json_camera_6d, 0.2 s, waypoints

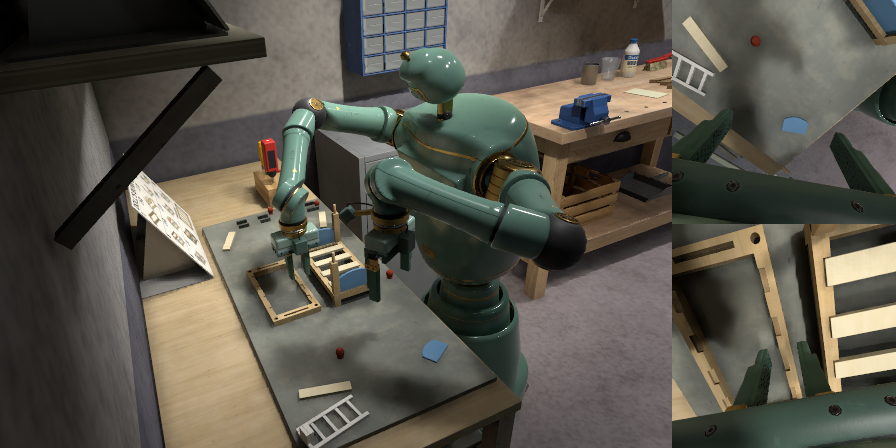R -95 122 1248, 6 87 48, 90 -26 34, 30. L 108 108 955, 6 87 48, 58 -42 69, 108. Base. Camera 763, -7 -87 -48
{"right": {"position": [-0.095, 0.122, 1.248], "rotation": [-0.424, -0.416, 0.805, 0.904, -0.256, 0.344], "gripper": 0.030}, "left": {"position": [0.108, 0.108, 0.955], "rotation": [-0.809, -0.237, 0.538, 0.584, -0.423, 0.692], "gripper": 0.108}, "base": [0.000, 0.000, 0.000]}

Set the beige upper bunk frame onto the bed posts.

{"right": {"position": [-0.095, 0.124, 1.249], "rotation": [-0.423, -0.416, 0.805, 0.904, -0.257, 0.342], "gripper": 0.030}, "left": {"position": [0.108, 0.108, 0.955], "rotation": [-0.809, -0.238, 0.538, 0.585, -0.424, 0.692], "gripper": 0.108}, "base": [0.000, 0.000, 0.000]}
